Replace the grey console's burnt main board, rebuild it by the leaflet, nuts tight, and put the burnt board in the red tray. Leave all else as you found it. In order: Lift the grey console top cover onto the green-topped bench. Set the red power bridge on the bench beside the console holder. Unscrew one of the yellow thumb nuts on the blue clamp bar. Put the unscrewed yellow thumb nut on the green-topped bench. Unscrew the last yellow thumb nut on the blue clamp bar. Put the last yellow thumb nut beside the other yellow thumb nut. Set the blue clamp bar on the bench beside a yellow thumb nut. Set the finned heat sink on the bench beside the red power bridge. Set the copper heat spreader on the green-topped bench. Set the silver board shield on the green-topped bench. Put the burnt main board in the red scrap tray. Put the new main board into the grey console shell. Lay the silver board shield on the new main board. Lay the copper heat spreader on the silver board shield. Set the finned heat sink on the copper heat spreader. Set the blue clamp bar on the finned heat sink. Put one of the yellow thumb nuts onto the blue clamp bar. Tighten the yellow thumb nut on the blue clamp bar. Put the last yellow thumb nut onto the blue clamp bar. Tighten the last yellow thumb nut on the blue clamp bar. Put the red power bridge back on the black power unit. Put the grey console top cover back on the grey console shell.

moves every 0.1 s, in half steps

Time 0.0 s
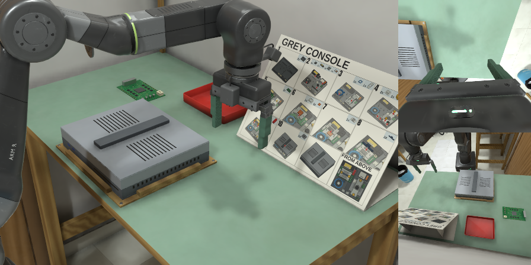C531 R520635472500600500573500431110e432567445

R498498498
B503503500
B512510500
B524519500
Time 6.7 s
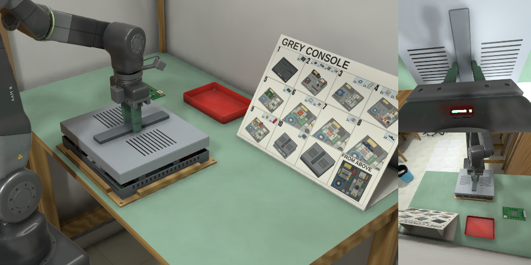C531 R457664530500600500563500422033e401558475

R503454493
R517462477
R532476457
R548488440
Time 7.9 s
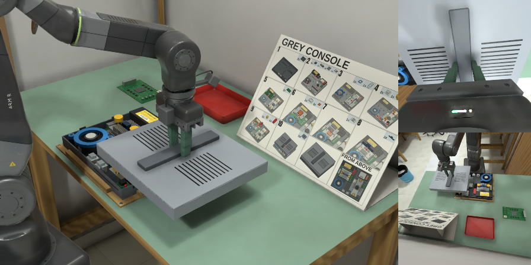C531 R491657488500600501563501422033e408558472

R563500422
R561500420
R561498422
R556500429
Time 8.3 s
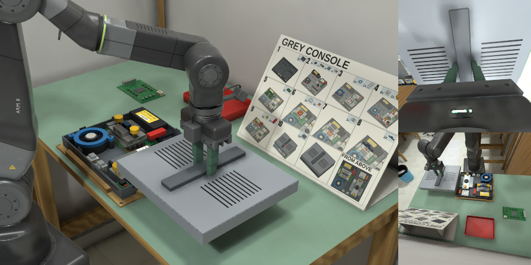C531 R504657471500600501563501422033e419560472

R548508440
R532526459
R517546477
R507558491
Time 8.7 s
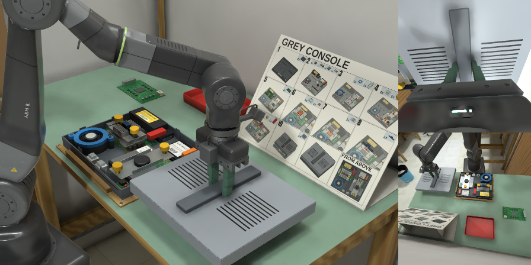C531 R511665463500600500563500422033e429562471

R500558498
R498548500
R496538503
R498524502
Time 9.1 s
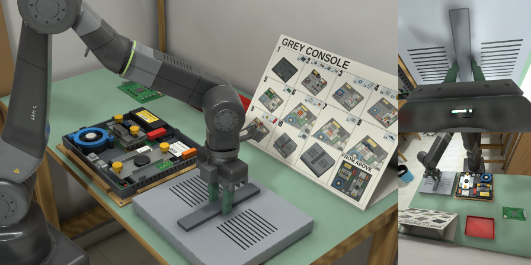C531 R511676463500600500562500422033e435565471

R498512500
R498504500
hold
hold
R498498500500500500522
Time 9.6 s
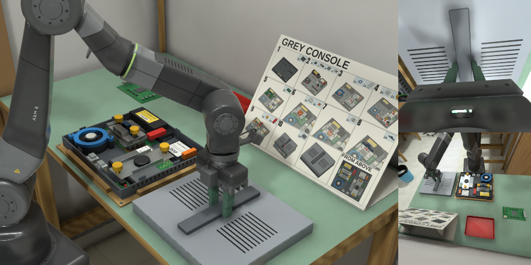C531 R511677463500600500563500422033e436565471

hold
hold
hold
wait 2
R498496500
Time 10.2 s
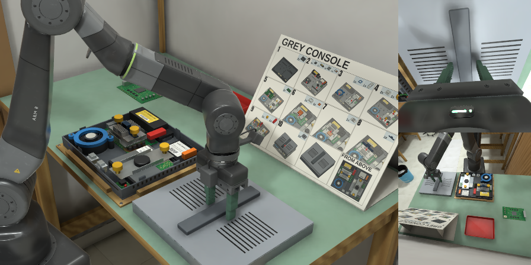C531 R511677463500600500563500422055e436565471

R498478500
R496458501
R496446503
R495444507500496500504
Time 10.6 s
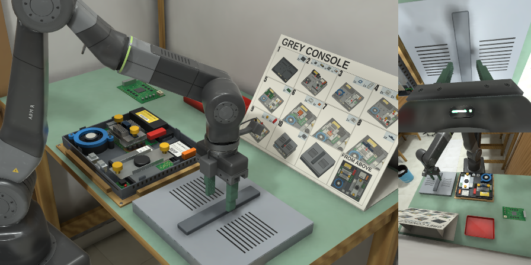C531 R511670463500600500562500422055e432564471

R489460520500488500500
R481478535500480500500
R473490551500472500500
R468498557500468500500
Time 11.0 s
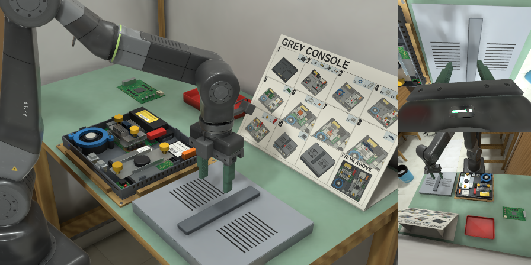C531 R507664470500600500573500432059e425562472

R467500562500466500500
R467500564500464500500
R469498563500464500500
R467498562500464500500
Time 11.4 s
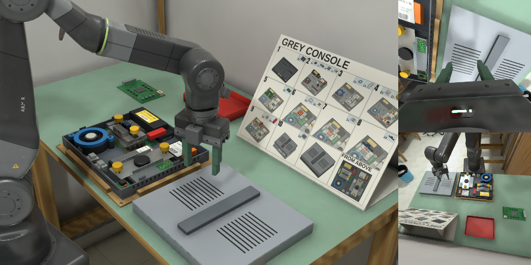C531 R500664484500600500589500454059e420560475

R467498564502464500500
R467500564502466500500
R469500561500466500500
R469498561500464500500
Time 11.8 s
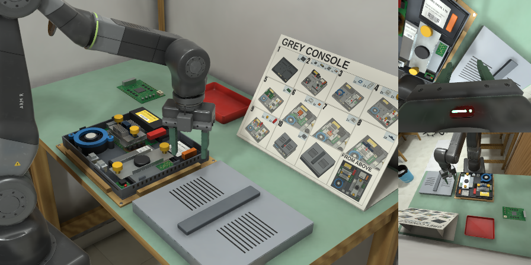C531 R493664498501600500598499480059e415560477

R467498562500464502500
R467500562500464502500
R469500563502464500500
R469498563502466500500
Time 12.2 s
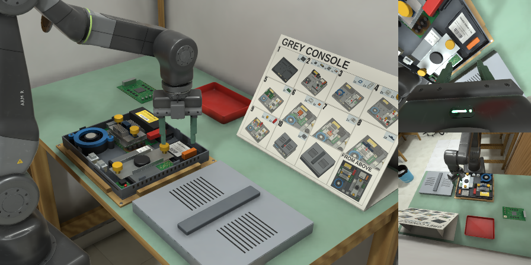C531 R486664512500600500600500508059e413559480

R467498562500466500500
R467500562500464500500
R469500561502464500500
R469500561502466502500
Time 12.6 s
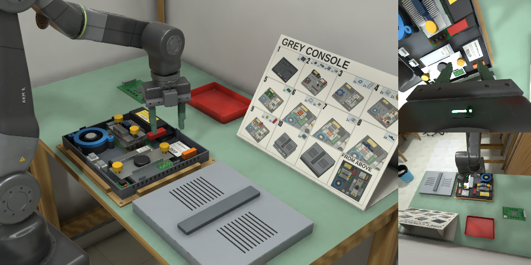C531 R479664526501600500594500535059e412560483

R468500559500466502500
R472500557500468500500
R475500548502472500500
R479502537502478500500
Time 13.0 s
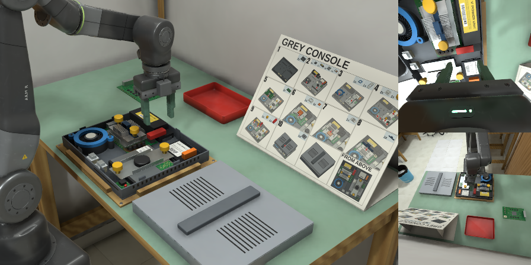C531 R473664539500600500582500557059e411560487

R487508524500486500500
R494512511500494500500
hold
R498500500
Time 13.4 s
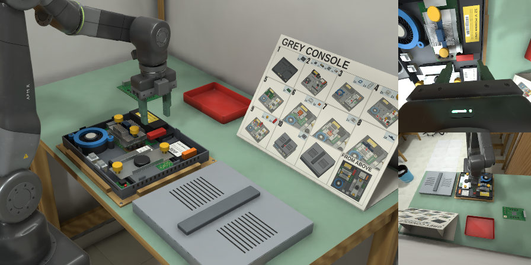C531 R471666542500600499578500562059e412561489

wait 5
R500500498
hold
hold
R500500498500498500500
hold
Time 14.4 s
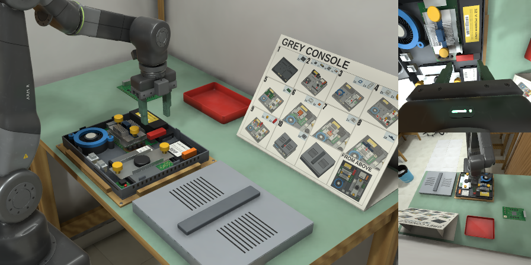C531 R471666542500600500578500563059e412561489

R500502498
R498516500
R500534500
R500542500
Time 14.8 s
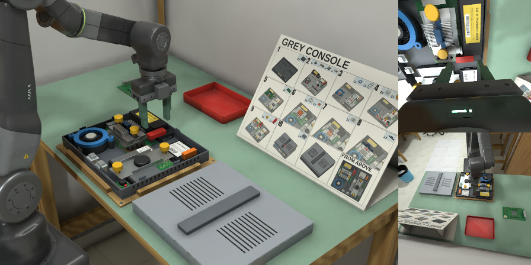C531 R471670542500600500578500563059e413561491

R500540500
R498532500
R498520498
R500508498
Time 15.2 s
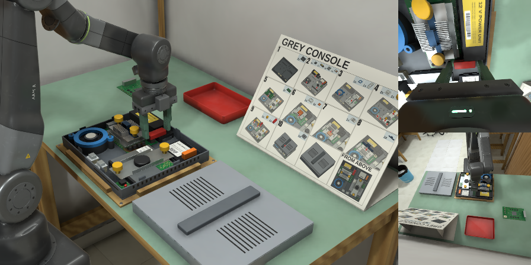C531 R471677543500600500578500563059e416563494

hold
hold
R498498500500498500460
R498498498500498500460
R500500498500500500460
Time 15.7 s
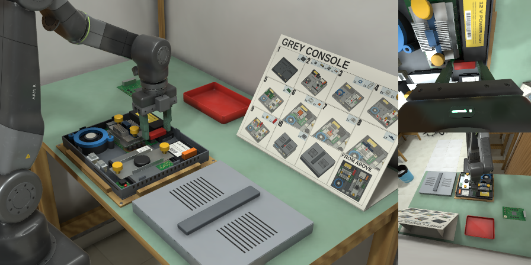C531 R471677543500600500577500563059e416563494

hold
hold
R498498500502500500490
R498498500502500500490
R498498500500500500490
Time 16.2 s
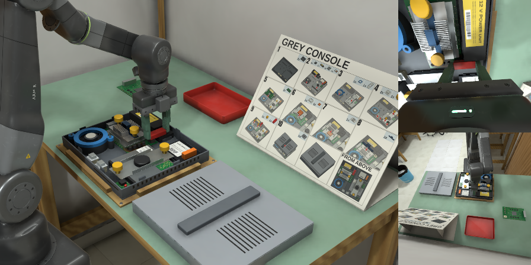C531 R472678542500600500577500563051e416563494

hold
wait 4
R500484500
R500466500
R500450498
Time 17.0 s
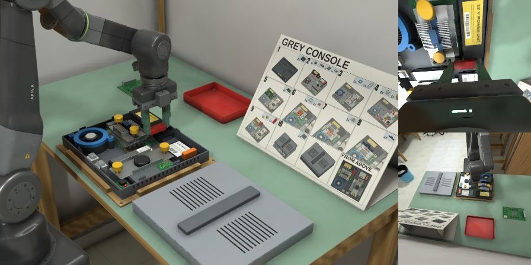C531 R472673543500600500577500563051e415562493

R502446502
R518454515
R537470531
R557486546
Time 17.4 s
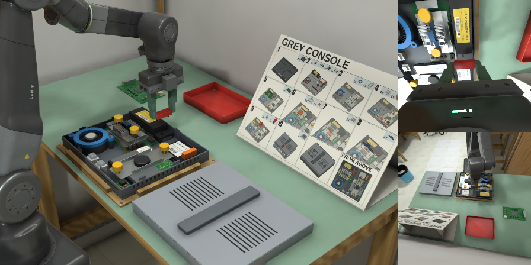C531 R478664548500600500577500563051e415562492

R571496556
R573500556
R566504551
R548520539
